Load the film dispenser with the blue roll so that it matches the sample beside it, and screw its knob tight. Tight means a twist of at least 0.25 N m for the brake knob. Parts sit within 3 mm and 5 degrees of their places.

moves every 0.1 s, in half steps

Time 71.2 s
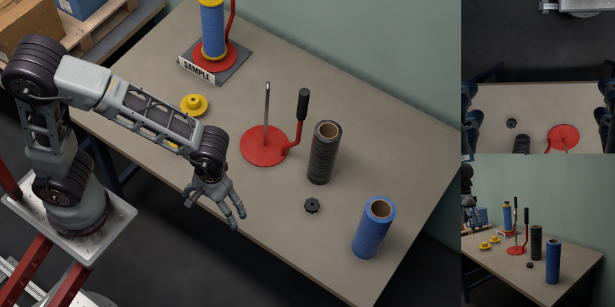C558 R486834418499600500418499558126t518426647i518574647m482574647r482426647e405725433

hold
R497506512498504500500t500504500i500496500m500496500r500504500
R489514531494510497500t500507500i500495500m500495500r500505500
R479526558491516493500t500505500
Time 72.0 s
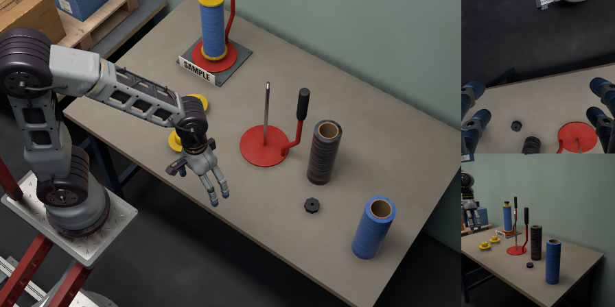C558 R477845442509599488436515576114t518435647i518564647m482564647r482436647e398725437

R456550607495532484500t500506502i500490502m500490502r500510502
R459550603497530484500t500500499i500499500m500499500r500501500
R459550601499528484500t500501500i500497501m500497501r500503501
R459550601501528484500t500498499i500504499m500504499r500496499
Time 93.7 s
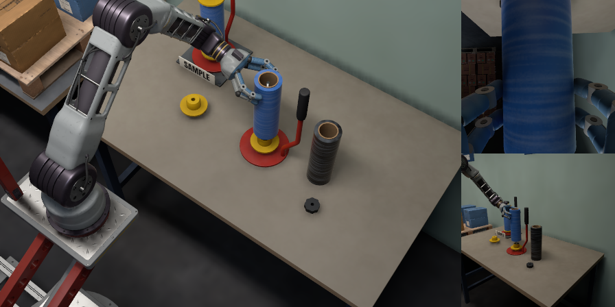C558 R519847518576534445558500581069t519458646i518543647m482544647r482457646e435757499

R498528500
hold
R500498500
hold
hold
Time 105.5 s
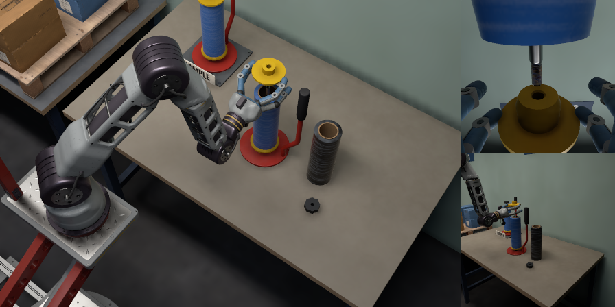C558 R521831516557479580419500558111t518436647i518563647m482551649r482449648e460753458

R502520500
R500524500
R500530500
R500536500
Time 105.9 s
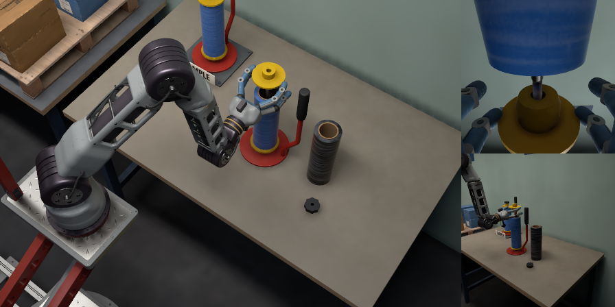C558 R521836517557481580419500558111t518436647i518563647m482551649r482449648e463756459

R502540500
R500544500
R500542500
R500542500
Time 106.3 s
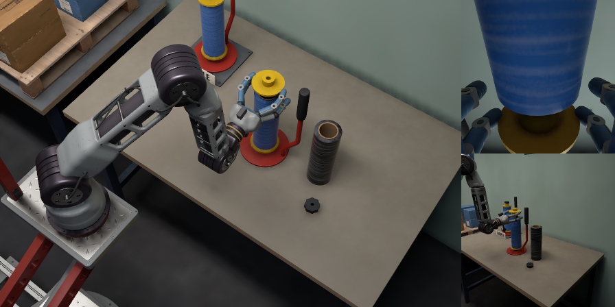C558 R521845516557481580419500558111t518436647i518563647m482551649r482449648e469763461

R500542500
R500540500
R500532500
R500520500
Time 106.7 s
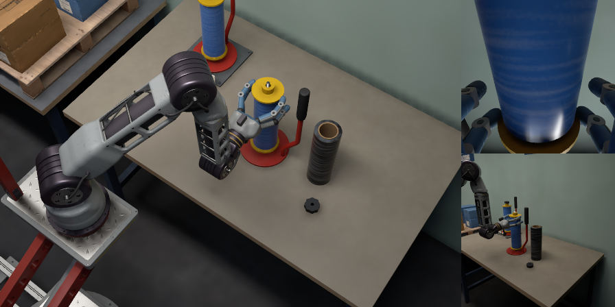C558 R521852516557481580419500558111t518436647i518563647m482551649r482449648e474770462

hold
hold
hold
R500500500500502500500m500492500r500508500
Rm500500501r500500501
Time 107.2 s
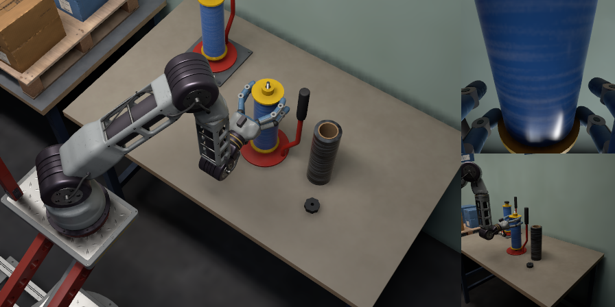C558 R521853516558481579419500559111t518436647i518563647m482552649r482449648e474771463

R500500502500504498500t500499500m500501500r500499500
R498500498i500501500
R487500485500502500500t500498500i500502500m500501500r500499500
R475500464t500498500i500503500r500499500
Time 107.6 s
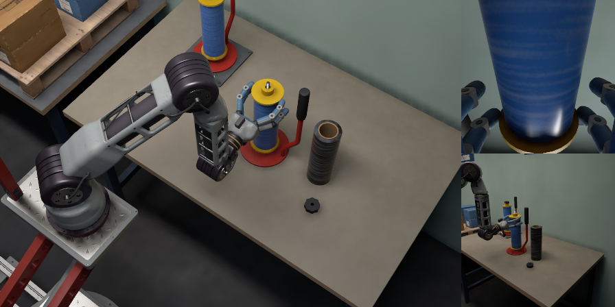C558 R519853514559481578420501560114t518434646i518565647m482553649r482447648e474771463

R465504447498502500500t500497500i500503500m500503500r500497500
R464512436492504501500i500501500m500504500r500496500
R472534427476510502500t500501500m500506499r500493499
R489558419457516504500t500503500i500499500m500507499r500493499
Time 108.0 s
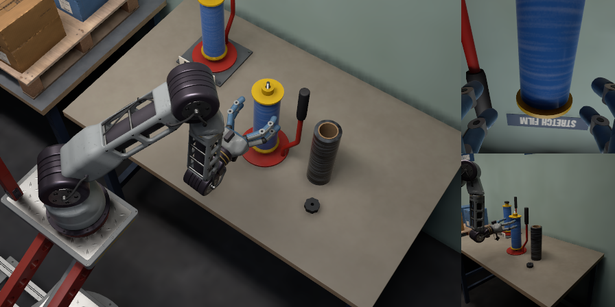C558 R513858501563490577423507564117t518433647i518567647m482558648r482442648e476770454

R512582415437524506500t500503500i500498500m500506498r500494499
R532594416425528511500i500498500r500496499
R551594420420530519500t500501500m500502499
R565584424423530527500
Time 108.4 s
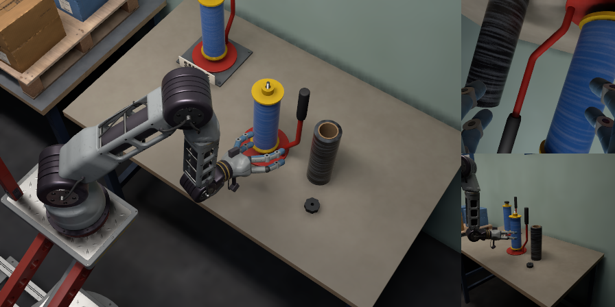C558 R519875486574525563433531567113t518436647i518564647m482563647r482437647e473765446

R576568433431530536500m500501500
R581554443438530543500
R578538459450526548500
R571530470459522553500
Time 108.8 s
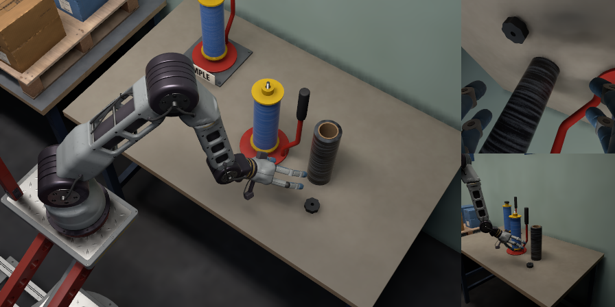C558 R536890472568569526434541562113t518436646i518564647m482564647r482436647e466757449

R565524470467516557500
R562524463469512559500
R557520451471508558500
R551520446475504556500
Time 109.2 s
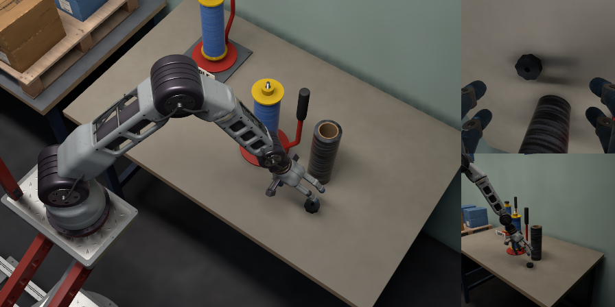C558 R546895465541591507425529560113t518436647i518564647m482564647r482436647e468759450

R547514450481502555500
R541512466488500549500
R531510493494500540500
R523508510501500530500
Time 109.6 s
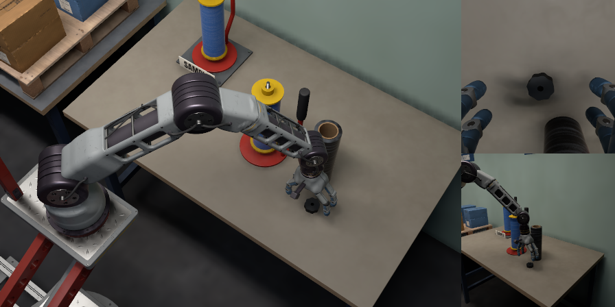C558 R554898458506600498419506559113t518436646i518564647m482564647r482436647e478771448

R514518519502500518500
R507524513503500508500
R501520506
hold
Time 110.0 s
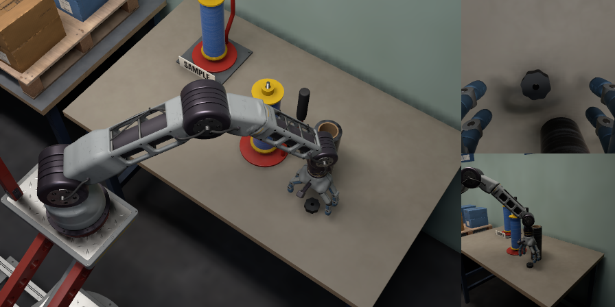C558 R555901461500600500419500559113t518436646i518564647m482564647r482436647e482779449

hold
hold
R502516500t500504500i500497500m500497500r500503500
R504534498t500508500i500494500m500494500r500506500
R504552498t500510500i500491500m500491500r500509500
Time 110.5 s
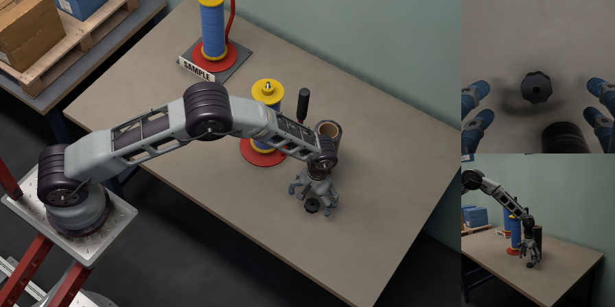C558 R555904461500600500419500559106t518440647i518561647m482561647r482439647e483781449

R504556498t500509500i500490500m500490500r500510500
R502552500t500507500i500489500m500489500r500511500
R500540500t500505500i500489500m500489500r500511500
R500520500t500505500i500489500m500489500r500511500
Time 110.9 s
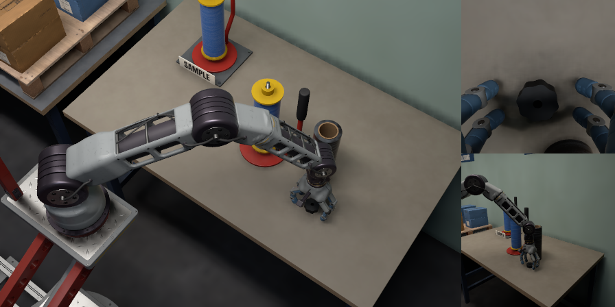C558 R556915461500600500419500559081t518450647i518547647m482547647r482454647e487787450

Rt500506500i500489500m500489500r500511500
Rt500507500i500495500m500495500r500505500
Rt500508500i500495500m500495500r500504500
Rt500503501i500499500m500499500r500501500
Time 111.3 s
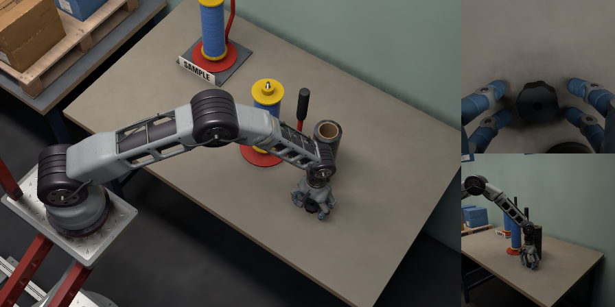C558 R556915461500600500419500559064t518459647i518539647m482539647r482461647e487788450

Rt500505500i500485498m500486498r500514498
Rt500501500i500499500m500499500r500501500
Rt500504500i500498500m500498500r500502500
Rt500506500i500499501m500498501r500501501
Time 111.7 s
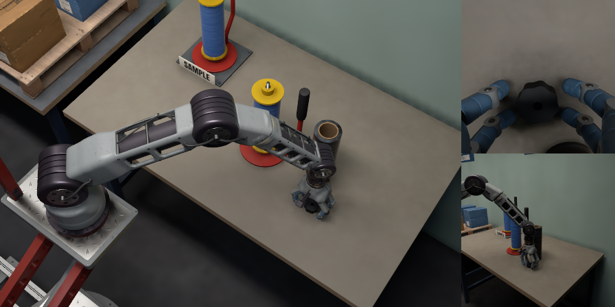C558 R556915461500600500419500559056t518463647i518534647m482534647r482466647e487788450

Rt500509500i500493500m500493500r500507500
Rt500511500i500490500m500490500r500510500
Rt500511500i500489500m500489500r500511500
Rt500511500i500488500m500488500r500512500
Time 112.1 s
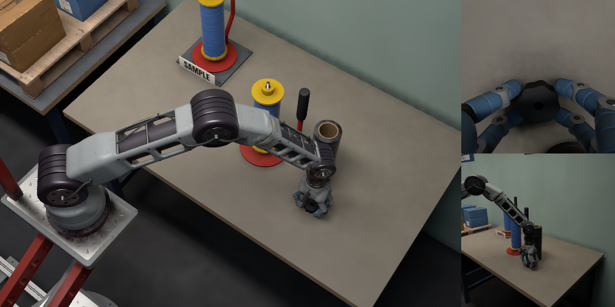C558 R556915461500600500419500559032t518476647i518524647m482524647r482475647e487788450

Rt500506500i500499500m500495500r500501500
Rt500502499i500497499m500497499r500504499
Rt500512495i500481493m500482493r500520493
Rt500522491i500467485m500468485r500534485
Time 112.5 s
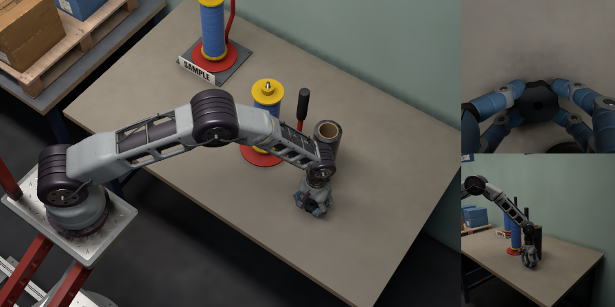C558 R556915461500600500419500559025t519480646i518521646m482521647r482478647e487788450

Rt500528486i500460478m500459477r500541477
Ri500462480m500461479r500538479
R500490500t498526487m500463480r500537480
R500470500
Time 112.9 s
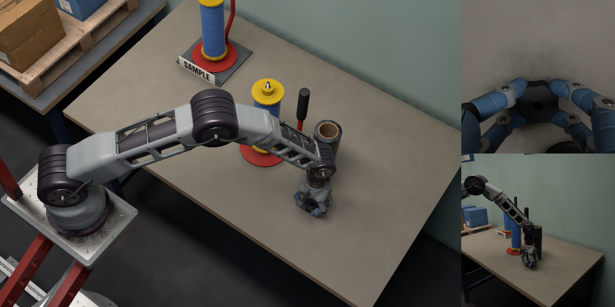C558 R556915461500600500419500559022t520482646i518520646m482518646r482480646e487788450

R499440494500498500500
R495410486502494500500
R486384479502488500500
R471374483502480502500
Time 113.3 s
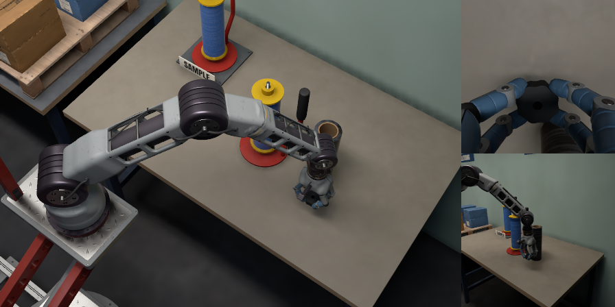C558 R554895458500600501416500554022t520482646i518520646m482518646r482480646e481776447

R454374500500472502500
R440378523500468500500
R430384544498468500500
R429390558498470500500
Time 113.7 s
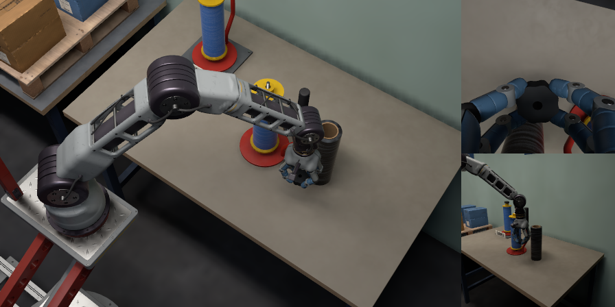C558 R542871463501600501406500535022t520482646i518520646m482518646r482480646e466757448

R432392568496472500500
R433392572498472500500
R439390573498474502500i501463480m501463480r501537481
R445388571500476502500i501463480m501463480r501537481
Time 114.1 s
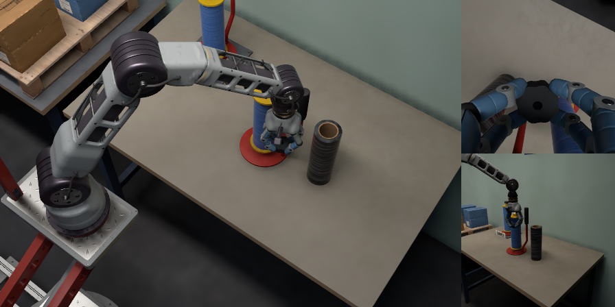C558 R529849477501600499401501517022t520482646i518520646m482518646r482480646e449743452

R455388576502474500500i501463480m501463480r501537481
R463390581502470500500i501463480m501464480r501537481
R472406586502468502500i502463480m502464480r502537481
R484430591502466502500i502463480m502463480r502537481
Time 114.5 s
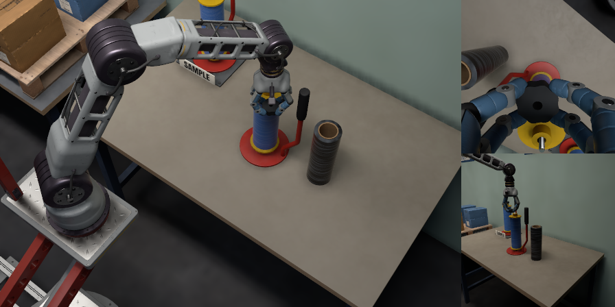C558 R522828493501600500400501496022t520482646i518520646m482518646r482480646e438738456

R493464596502464504500i502463480m502463480r502537481
R499498604500462502500i502463480m502463480r502537481
R501520599500466502500i502463480m502464480r502537481
R499526578500474500500i502463480m502464480r502537481
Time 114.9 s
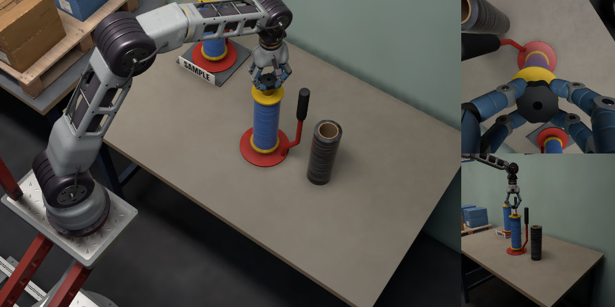C558 R521828513500600500404500472022t520482646i518520646m482518646r482480646e441742465

R500520548500484500500i502463480m502463480r502537481
R500510522t497526487i502463480m502463480r502537481
Ri502463480m502463480r502537481
Ri502463480m502463480r502536481
Ri502463480m502463480r502536481
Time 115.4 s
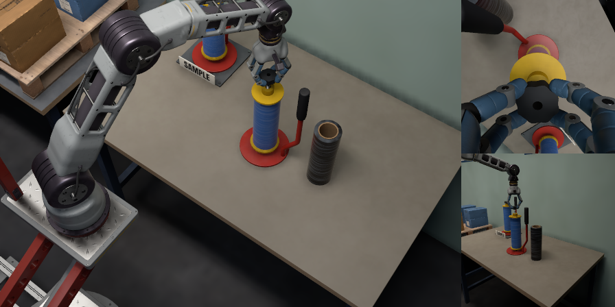C558 R521830517500600500406500467022t520482646i518520646m482519646r482480646e443744468

Ri503463480m503463480r503536481
R500504500i503463480m503463480r503536481
R500508500i503463480m503463480r503536481
R500512500i503463480m503463480r503536481
R500512500i503463480m503463480r503536481
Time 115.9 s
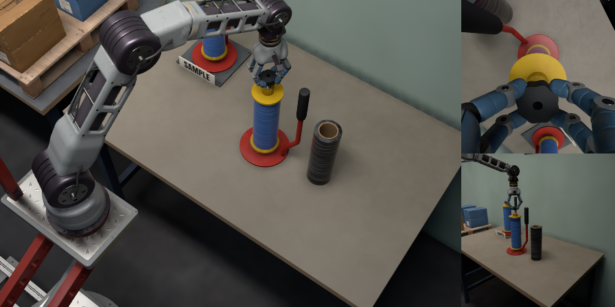C558 R521831517500600500405500467022t520482646i518520646m482519646r482480646e443744468

R500512500i503463480m503463480r503536481
R500510500i503463480m503463480r503536481
R500510500i503463480m503463480r503536481
R500512500i503463480m503463480r503536481
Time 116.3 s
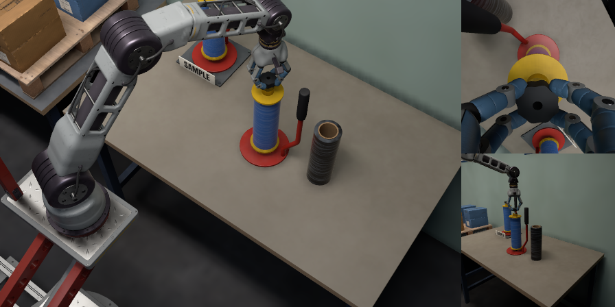C558 R521834517500600500405500467022t520482646i518520646m482519646r482480646e444744469

R500512500i503463480m503463480r503536481
R500512500i503463480m503463480r503536481
R500510500t497526487i503463480m503463480r503536481
R500510500i503463480m503463480r503536481
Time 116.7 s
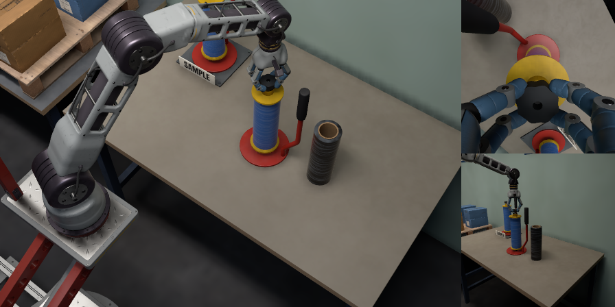C558 R521836517500600500405500467022t520482646i518520646m482519646r482480646e444745469

R500506500i503463480m503463480r504536481
R500500500i504463480m504463480r504536481
Ri504463480m504463480r504536481
Ri504463480m504463480r504536481
Ri504462480m504463480r504536481
Ri504463480m504463480r504536481
Ri504463480m504463480r504536481
Ri504463480m504463480r504536481
R500500500500510500500i504462480m504463480r504536481
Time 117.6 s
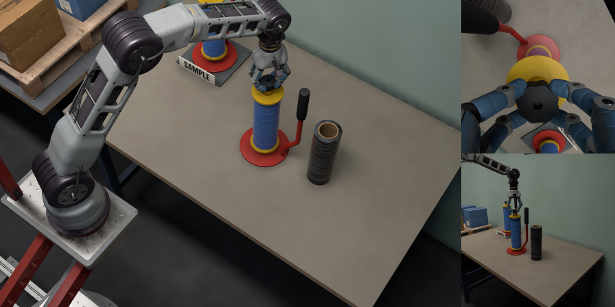C558 R521836517500600500405500468022t520481646i518520646m482519646r482480646e444745469

R500502500500526500500i504463480m504463480r504536481
R500502500500558500500i504463480m504463480r504536481
R500502500500594500500i504463480m504463480r504536481
R500502500500618500500i504463480m504463480r504536481
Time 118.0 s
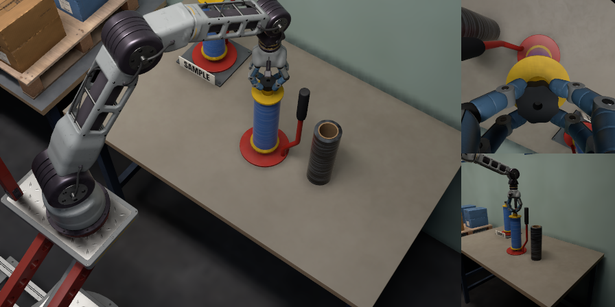C558 R521836517500600500401500515022t520481646i518520646m482519646r482480646e444745469

R498502500502626500500i504463480m504463480r504536481
R498502500502626500500i504463480m504463480r505536481
R498502500502626502500i504463480m504463480r505536481
R498502500502626502500i505463480m505463480r505536481
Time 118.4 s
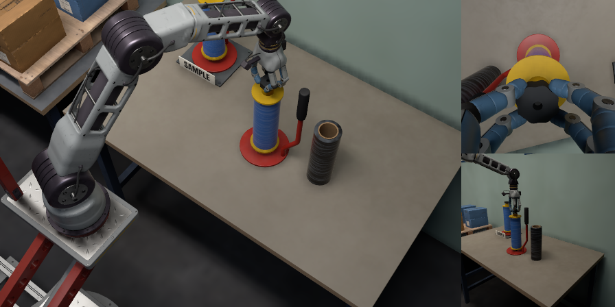C558 R521836517500600500448500585022t520482646i518520646m482519646r482480646e444745469

R498502500502628500500i505463479m505463479r505536481
R498502500500628500500i505463479m505463479r505536481
R498502500500626502500i505463479m505463479r505536481
R498502500502626500500i505462479m505463479r505536481
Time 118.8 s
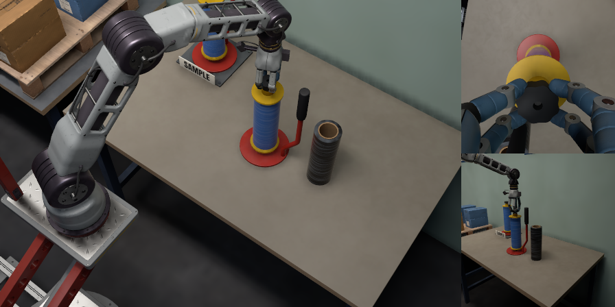C558 R521836517500600499532501595022t520482646i518520646m482519646r482480646e444745469

R498502500502626500500i505462479m505463479r505536481
R498502500502626500500i505463479m505463479r505536481
R498502500502626500500i505463479m505463479r505536481
R496502500502628500500i505463479m505463479r505536481
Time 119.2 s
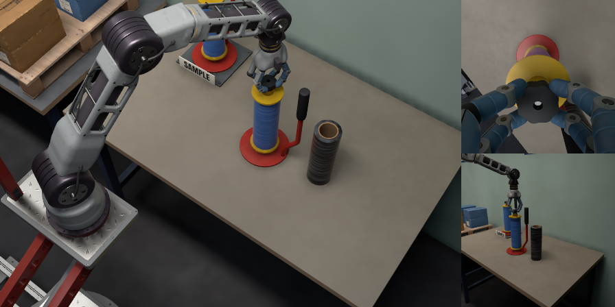C558 R521836517500600500593500536022t520482646i518520646m482519646r482481646e444745469

R498502500502628500500i505463479m505463479r505536481
R498502502500626500500i505462479m505463479r505536481
R498502502500626500500i505462479m505463479r505536481
R498502502500626500500t497526486i505462479m505463479r505536481
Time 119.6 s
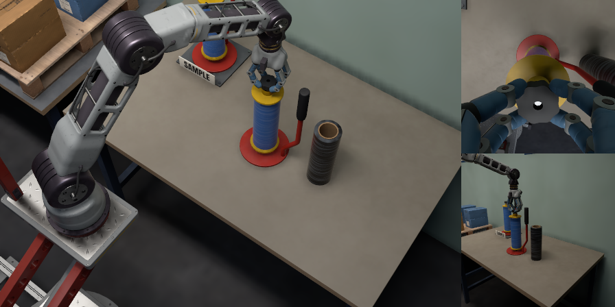C558 R521836517500600500587500451022t520482646i518520646m482519646r482481646e444745469

R498502502502626500500i505462479m505463479r505536481
R498502502502626500500i505463479m505463479r506536481
R498502502500628500500t497526487i505462480m505463480r506536482
R498502502500628500500i506462480m506463480r506536482
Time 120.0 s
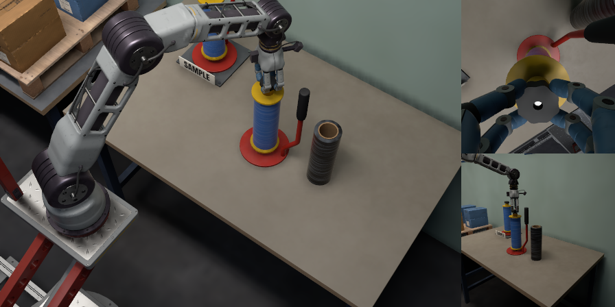C558 R521836517500600500518500402022t520482645i518520646m482519646r482481646e444745469

R498502502500626500500i506463479m506463479r506536481
R498502502500626500500i506462479m506463479r506536481
R498502502500626500500i506462479m506463479r506536481
R498502502500596500500i506463479m506463479r506536481
